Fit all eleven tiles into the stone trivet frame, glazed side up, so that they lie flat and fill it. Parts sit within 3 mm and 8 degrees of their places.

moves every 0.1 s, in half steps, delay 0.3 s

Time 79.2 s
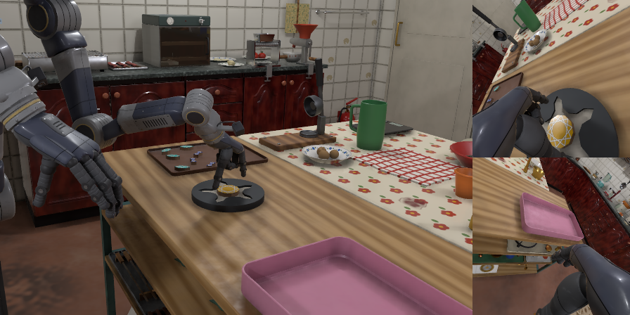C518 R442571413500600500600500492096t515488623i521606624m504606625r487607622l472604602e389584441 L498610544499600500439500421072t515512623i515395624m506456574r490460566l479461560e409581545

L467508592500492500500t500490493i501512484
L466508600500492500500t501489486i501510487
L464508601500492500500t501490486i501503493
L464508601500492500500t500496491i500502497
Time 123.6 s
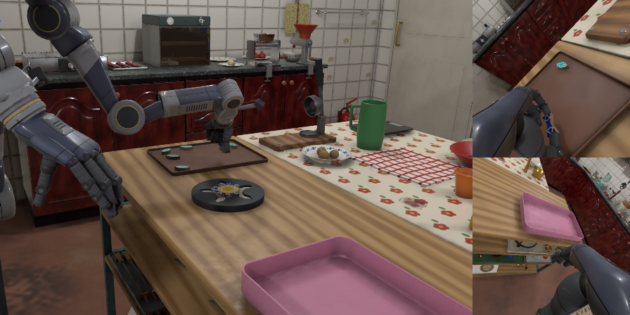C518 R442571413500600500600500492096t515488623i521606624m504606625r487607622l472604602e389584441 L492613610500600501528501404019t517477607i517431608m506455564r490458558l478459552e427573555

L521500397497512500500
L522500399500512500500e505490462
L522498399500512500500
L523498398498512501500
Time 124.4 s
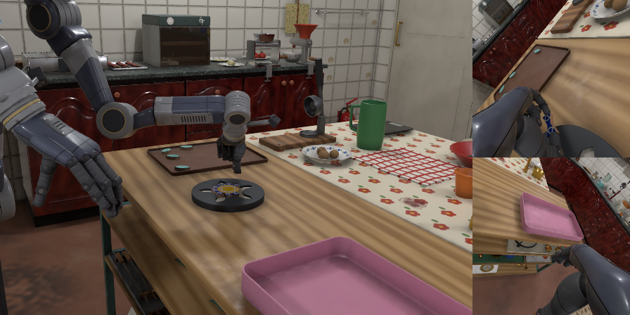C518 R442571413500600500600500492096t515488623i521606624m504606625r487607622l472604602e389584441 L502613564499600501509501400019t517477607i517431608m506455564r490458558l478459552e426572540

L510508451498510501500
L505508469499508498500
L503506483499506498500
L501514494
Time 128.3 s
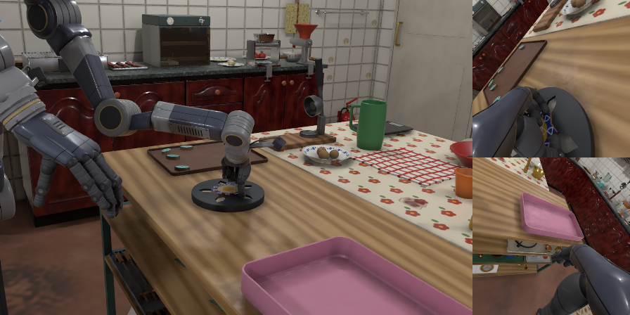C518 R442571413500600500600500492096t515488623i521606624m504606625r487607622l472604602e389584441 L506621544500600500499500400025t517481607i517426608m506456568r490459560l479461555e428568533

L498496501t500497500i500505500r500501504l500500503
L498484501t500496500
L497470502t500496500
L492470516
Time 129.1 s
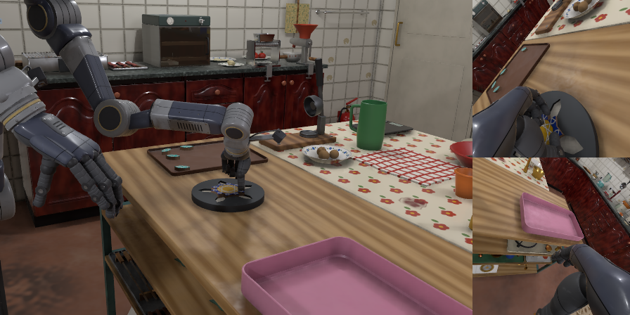C518 R442571412500600500600500492096t515488623i521606624m504606625r487607622l472604602e389584441 L505616545500600500499500400018t517477606i517431608m506457574r490460566l478461560e427569534

L454500594500496500500i499497501l500500501
L455500596500496500500
L455500596500496500500
L453500597500494500500
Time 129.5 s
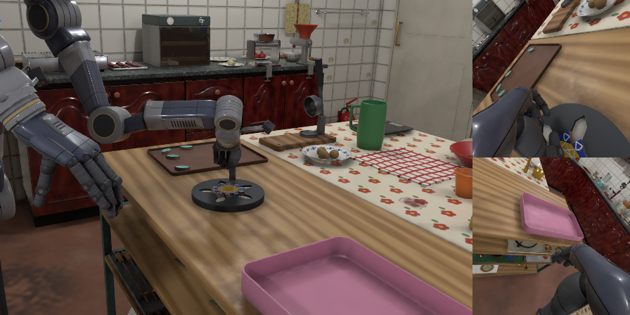C518 R442571413500600500600500492096t515488623i521606624m504606625r487607622l472604602e389584441 L498615560500600500502500400017t517476606i517432607m506456573r490460566l479461559e420575539

L453500597
L453498597502496499500
L453498597502496499500
L454500594501496502500
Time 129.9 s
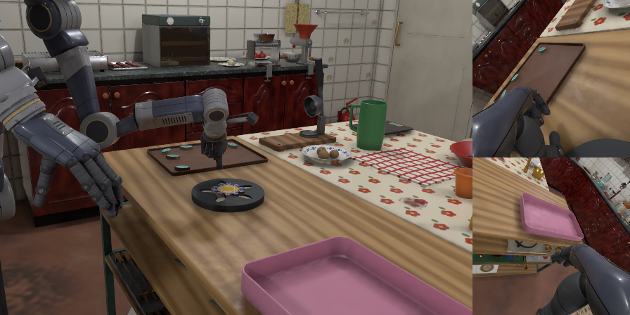C518 R442571413500600500600500492096t515488623i521606624m504606625r487607622l472604602e389584441 L488615582500600499505499400018t517476606i517430608m506457574r490460566l479461559e413580546

L454500594501496502500
L455500596502496499500
L453500597502494499500
L452498595
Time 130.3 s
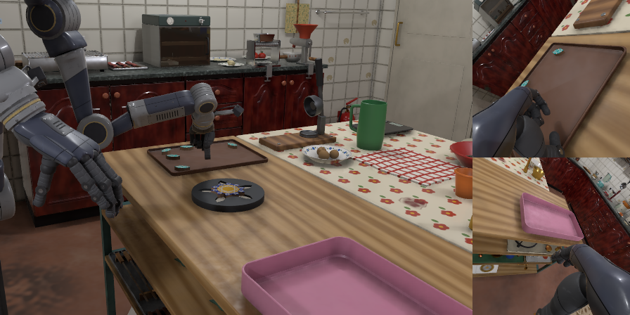C518 R442571413500600500600500492096t515488623i521606624m504606625r487607622l472604602e389584441 L478615603500600499508499400018t517476606i517430608m506457574r490460566l479461560e408582551

L455500593500496500500
L459504588502496499500
L462506578502496499500
L469508561500496500500
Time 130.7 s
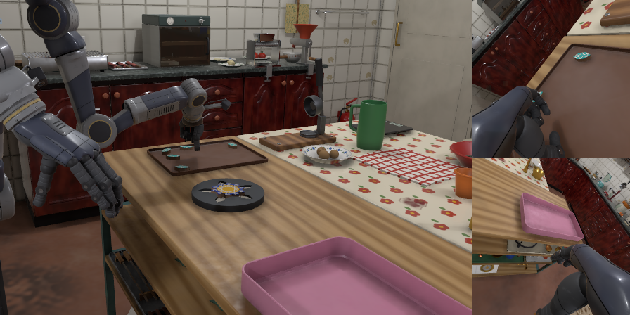C518 R442571413500600500600500492096t515488623i521606624m504606625r487607622l472604602e389584441 L468615625500600499511500401018t517476606i517430608m506457574r490460566l479461559e407583555

L478508545502496499500
L484508529
L489506515
L495502506500498500500
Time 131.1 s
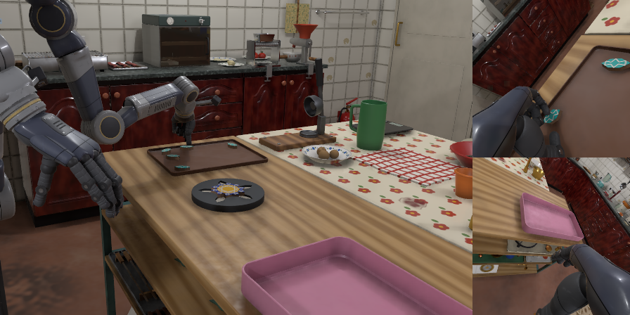C518 R442571413500600500600500492096t515488623i521606624m504606625r487607622l472604602e389584441 L460616642500600499514499401018t517476606i517430608m506457574r490460566l479461560e411581560

L498500501
hold
hold
hold
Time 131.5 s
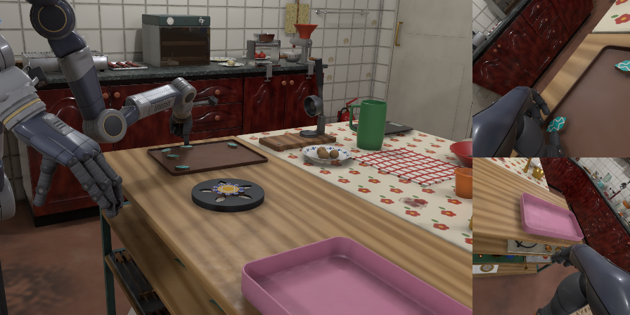C518 R442571413500600500600500492096t515488623i521606624m504606625r487607622l472604602e389584441 L458618647500600499516499401018t517476606i517430608m506457574r490460566l479461560e411581561

hold
hold
L499498498
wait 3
L497508500
L497516500500502500500
L497518500
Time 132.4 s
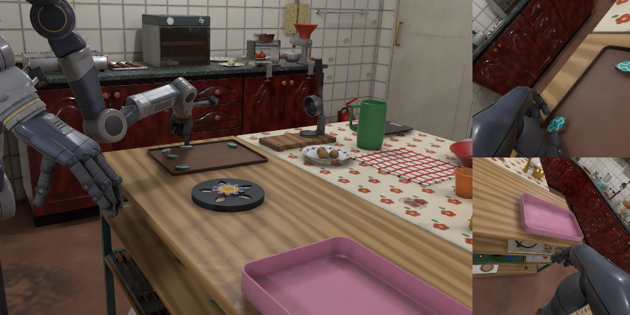C518 R442571413500600500600500492096t515488623i521606624m504606625r487607622l472604602e389584441 L458618646500600500516500401018t517476606i517430608m506457574r490460566l479461560e411581561

L499514498
L500508493
L501504487
L502504486
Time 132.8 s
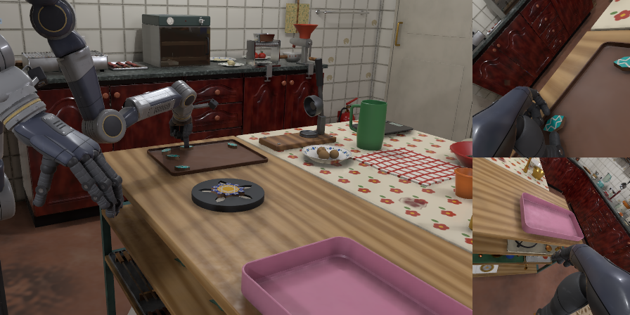C518 R442571413500600500600500492096t515488623i521606624m504606625r487607622l472604602e389584441 L458621646500600500515500401018t517476606i517430608m506457574r490460566l479461560e411581561

L501504487t500496500i501504500
L499502491t500495500i501505500
L498502497
Li500505500
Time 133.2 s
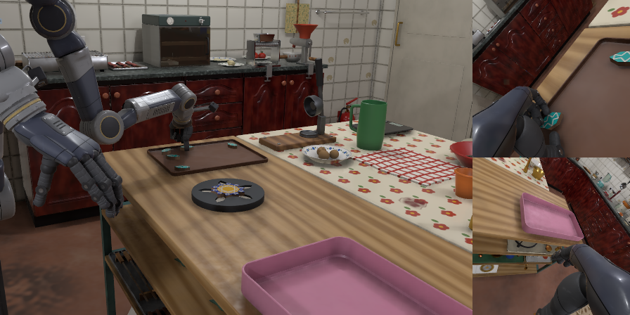C518 R442571413500600500600500492096t515488623i521606624m504606625r487607622l472604602e389584441 L458623644500600500515500401018t517476606i517430608m506457574r490460566l479461560e409582560

Lt500498500i500505500
Li500505500
Lt500501500i500501500
Lt500499498i500502498m500500498r500500498l500500499
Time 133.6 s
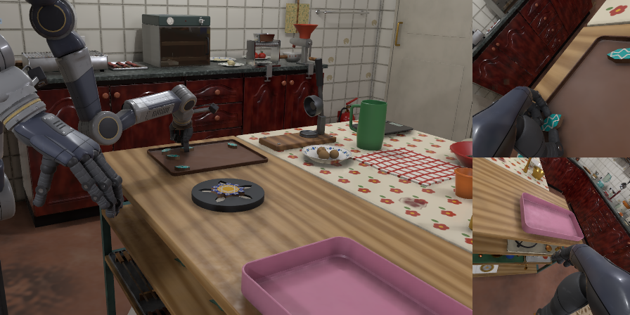C518 R442571413500600500600500492096t515488623i521606624m504606625r487607622l472604602e389584441 L458623643500600500515500401010t517471606i518435608m506457574r490460566l479461560e409582559

Lt500497498m500500497r500500497l500500497
Lt501495498i501504498m500500497l501500497
Lt500497500m500500497r500500497
Lm500500497r500500497l501499498
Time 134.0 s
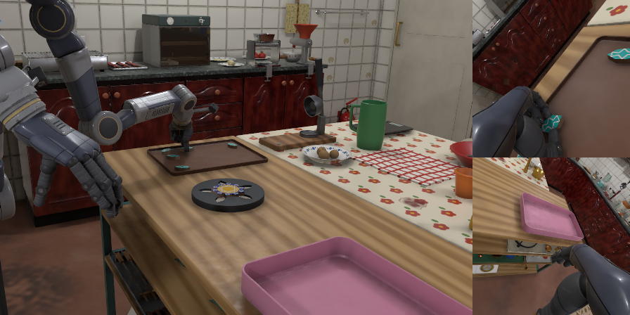C518 R442571413500600500600500492096t515488623i521606624m504606625r487607622l472604602e389584441 L458623643500600500515500401010t517472606i518438608m506457574r490460566l479461559e409582559

Lm500500497l500500498
L499496498m500500497r500500497l500500498
L499484498m500500497l500500498
L500470497500502500500
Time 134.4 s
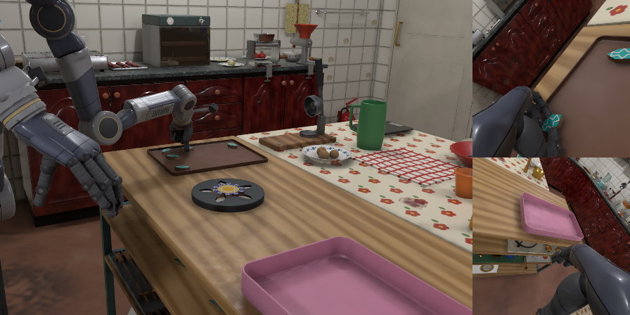C518 R442571413500600500600500492096t515488623i521606624m504606625r487607622l472604602e389584441 L458623643500600500515500401008t518470606i518437608m506457570r491460562l479460556e409582559

L505466487500510500500m500499498r499499499l500499498
L509470471500522500500
L515474452500530500500
L524478437500536500500m500500499r500499499
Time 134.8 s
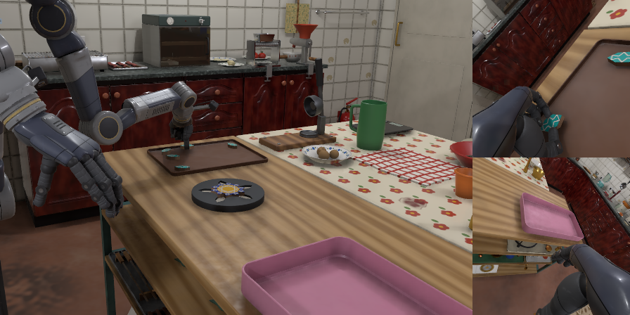C518 R442571413500600500600500492096t515488623i521606624m504606625r487607622l472604602e389584441 L458620643500600500515500401008t518470607i518437608m506457566r491460559l479460554e409582559

L529488423500538500500
L532496416500538500500
L534498413500538500500
L534500413499538498500
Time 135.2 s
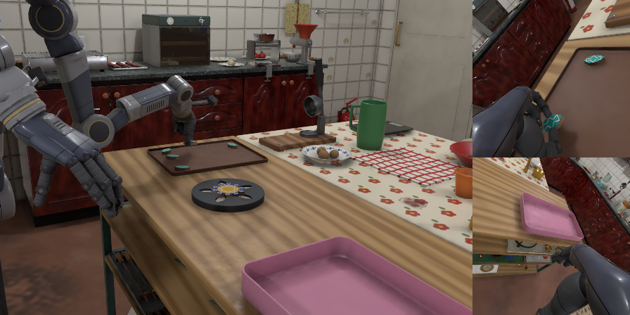C518 R442571413500600500600500492096t515488623i521606624m504606625r487607622l472604602e389584441 L462614633500600500493500400008t518470607i518437608m506456565r490459558l479459552e403584557

L534500413497538500500
L535498414498536501500
L533500415500536500500
L532500414499538498500
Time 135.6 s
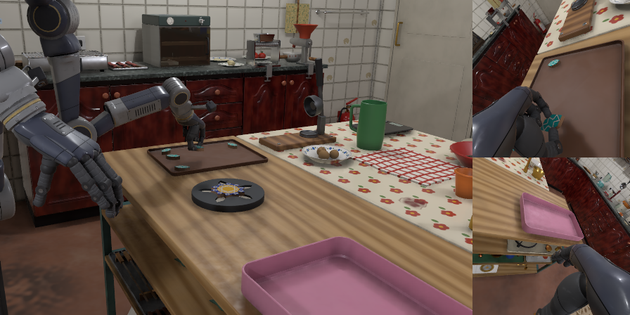C518 R442571413500600500600500492096t515488623i521606624m504606625r487607622l472604602e389584441 L470614614500600501464500407008t518470607i518437608m506456564r490459558l479459552e393585554

L532500414499538498500
L534498413500538500500
L535498414500538500500
L533500415497536500500
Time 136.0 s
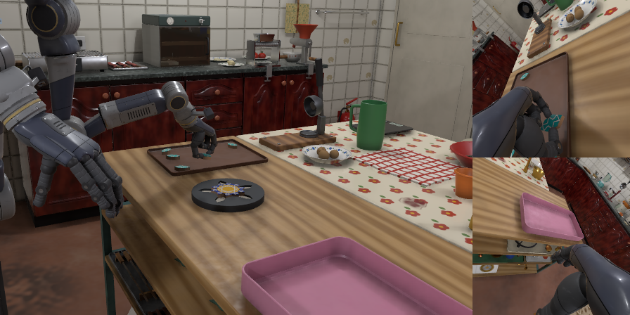C518 R442571413500600500600500492096t515488623i521606624m504606625r487607622l472604602e389584441 L478614594500600500439500421008t518470607i518437608m506456564r490459558l479459552e389586554

L529502420497536500500
L526502430500538500500
L522504445500536500500
L516508460499532498500
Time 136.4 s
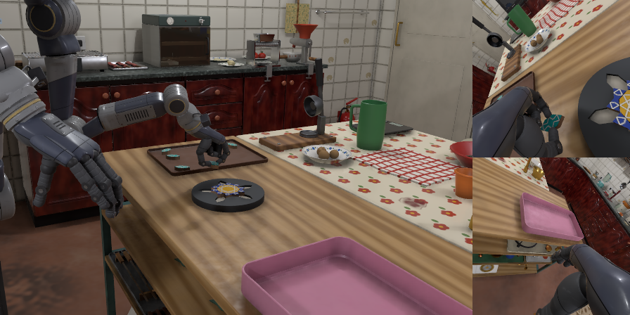C518 R442571413500600500600500492096t515488623i521606624m504606625r487607622l472604602e389584441 L486614575500600500419500441008t518470607i518437608m506456564r490459558l479459552e389586554

L509506474499524498500
L502508486500514500500
L501514494500508500500
L499518498
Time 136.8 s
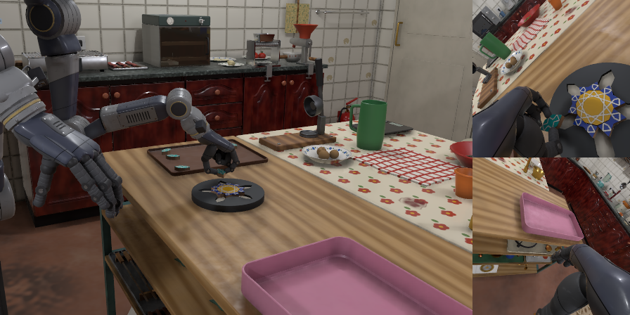C518 R442571413500600500600500492096t515488623i521606624m504606625r487607622l472604602e389584441 L491615562500600500406500466008t518470607i518437608m506456564r490459558l479459552e391586554

L498512501
hold
hold
hold
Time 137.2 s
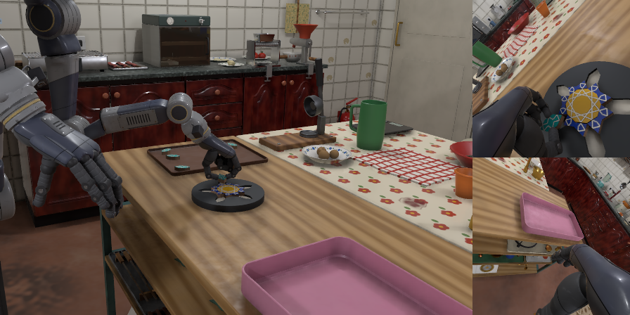C518 R442571413500600500600500492096t515488623i521606624m504606625r487607622l472604602e389584441 L492618560500600501404500473008t518470607i518437608m506456564r490459558l479459552e390586554

L502500496499498498500
L504500492499496498500
L503502493500498500500
L499504498
L498504501
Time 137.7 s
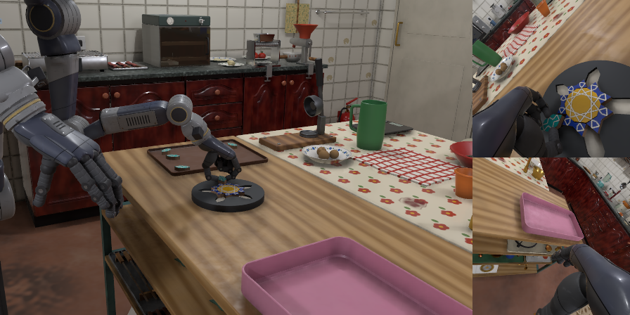C518 R442571413500600500600500492096t515488623i521606624m504606625r487607622l472604602e389584441 L492619559500600500404500472008t518470607i518437608m506456564r490459558l479459552e390586554

L500502503
L500502503
L498504501
hold
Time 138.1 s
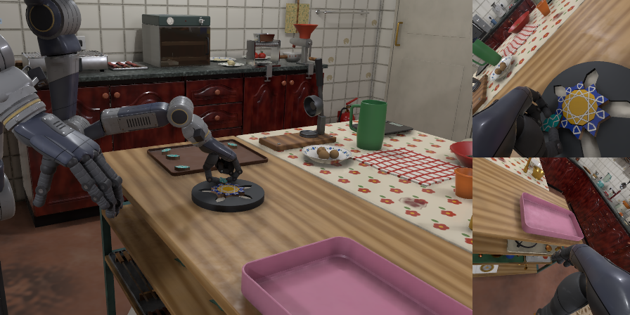C518 R442571413500600500600500492096t515488623i521606624m504606625r487607622l472604602e389584441 L492620558500600500404500471008t518470607i518437608m506456564r490459558l479459552e391586554

hold
hold
hold
hold
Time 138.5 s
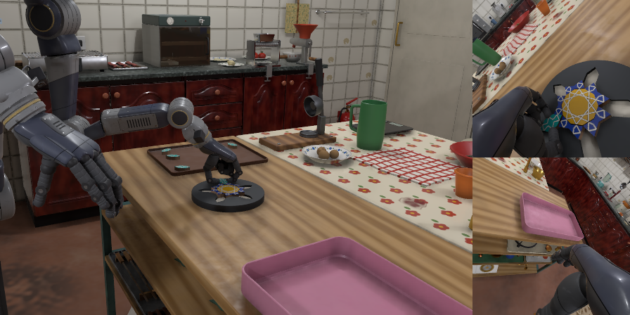C518 R442571413500600500600500492096t515488623i521606624m504606625r487607622l472604602e389584441 L492621559500600500404500471008t518470607i518437608m506456564r490459558l479459552e391586554

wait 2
Lt500499499i500502499
Lt500501500i500501500
Lt500502500i500498500
Lt500503501i500497500
Lt500504501i500495500
L498500501
Lt500503500
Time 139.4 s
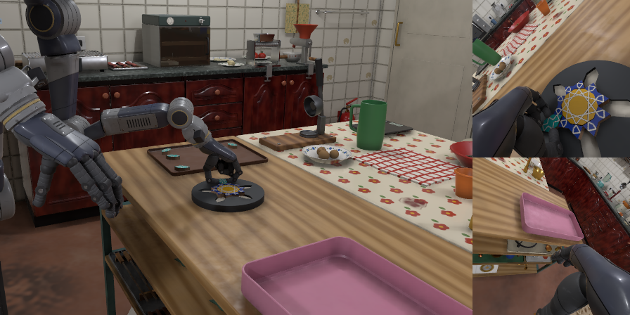C518 R442571413500600500600500492096t515488623i521606624m504606625r487607622l472604602e389584441 L492621559500600500404500471010t518472607i518436608m506456564r490459558l479459552e391586554

Lt499502499
Lt499502499
Lt499501500
Lt500499500i499500500
hold
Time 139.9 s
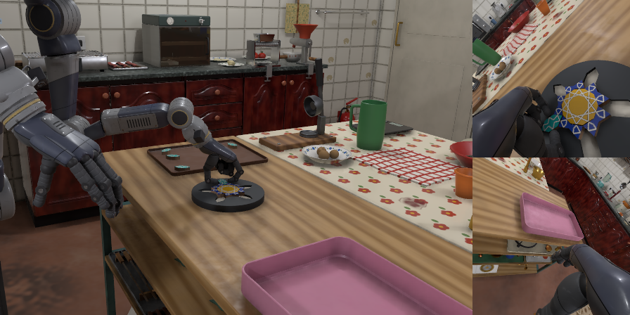C518 R442571413500600500600500492096t515488623i521606624m504606625r487607622l472604602e389584441 L492621559500600500404500471016t517475606i518432607m506456564r490459558l479459552e391586554

hold
L498484501t500501500i499497500m500501504r500501504l500500503
L495470503500498500500i499497501m500500506l500501503
L491470511500490500500i500498500m500501507
L483480524500480500500m500500506r500500502l501502503
L472490540500472500500r500500502
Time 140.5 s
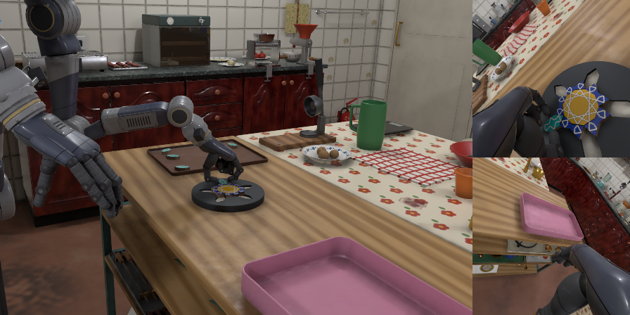C518 R442571413500600500600500492096t515488623i521606624m504606625r487607622l472604602e389584441 L492619559500600500404500471016t517475606i517431607m506457566r490459560l479459554e391586554

L460498555500466500500r500500502l501501503
L451500566500466500500r500500502
L449498570500466500500m500500501r500500502
L446500572500466500500r500500502l500499501
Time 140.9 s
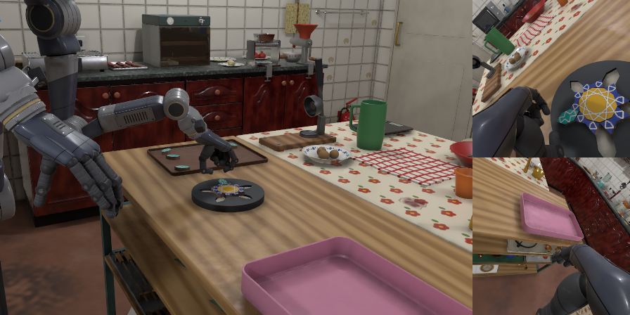C518 R442571413500600500600500492096t515488623i521606624m504606625r487607622l472604602e389584441 L488615565500600500411500455017t517476606i517430607m506457573r490460563l479462557e389586555

L446500572500466500500
L447500574500464500500
L449500573500466500500
L449500573500466500500
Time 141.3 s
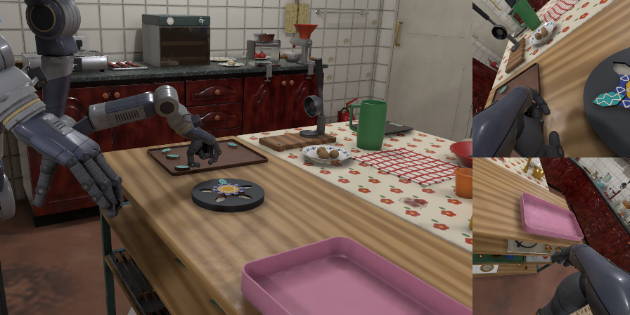C518 R442571413500600500600500492096t515488623i521606624m504606625r487607622l472604602e389584441 L476615581500600500426500433017t517476606i517430607m506457574r490460565l479461559e382586556

L446500572500466500500
L446500572501466502500
L448500571501466502500
L451504566500466500500
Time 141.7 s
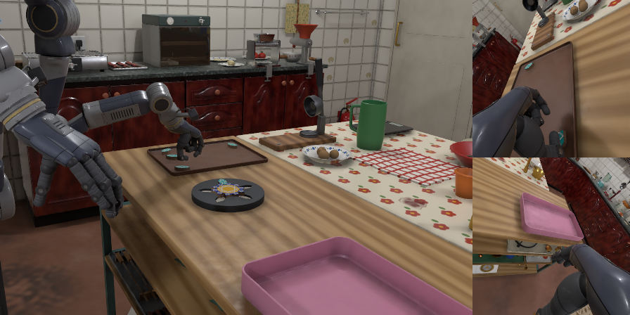C518 R442571413500600500600500492096t515488623i521606624m504606625r487607622l472604602e389584441 L465615597501600499446500416017t517476606i517430607m506457574r490460566l479461559e377585555

L457508560500466500500
L466508549500468500500
L474508536500470500500
L482510523501478502500
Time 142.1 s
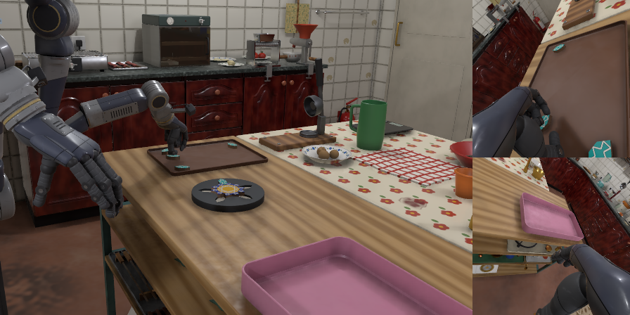C518 R442571413500600500600500492096t515488623i521606624m504606625r487607622l472604602e389584441 L454616613500600499470499405017t517476606i517430607m506457574r490460566l479461559e377585554

L491506511502486499500
L496502505502492499500
hold
hold
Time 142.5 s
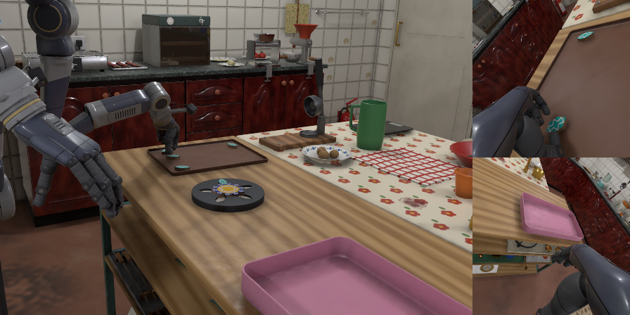C518 R442571413500600500600500492096t515488623i521606624m504606625r487607622l472604602e389584441 L449618620500600500489500401017t517476606i517430607m506457574r490460566l479461559e380586554

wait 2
L499506498500502500500
L500514500
L500518500500502500500
L500518500t500496500i500504500
